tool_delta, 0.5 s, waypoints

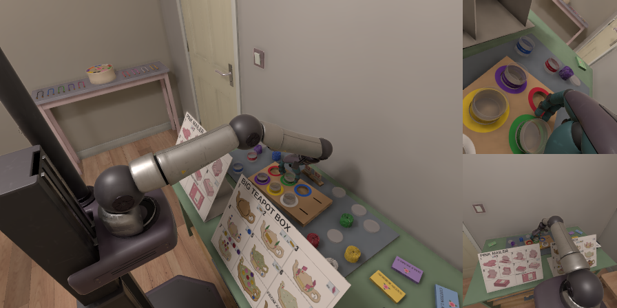R 203 762 780, -1 100 1, -61 -1 79, 57, tips 15 9 124, 24 82 125, 6 81 125, -10 41 59, -22 40 53. Base. Camera 816, -4 62 78, 100 7 0

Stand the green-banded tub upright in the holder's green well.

R501519471500500499503t499500500i500502500m500503500r500499506l500499505 B500500500
